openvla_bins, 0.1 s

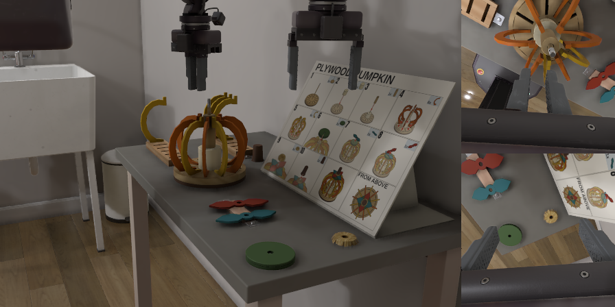R 161 -124 884, -1 96 28, 100 -1 6, 95. L -76 -155 1140, 0 96 28, 77 17 -61, 17. Base. Camera 1146, 0 -96 -28

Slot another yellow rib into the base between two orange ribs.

128 128 128 128 128 128 219 132 125 149 128 136 130 40 128 128 128
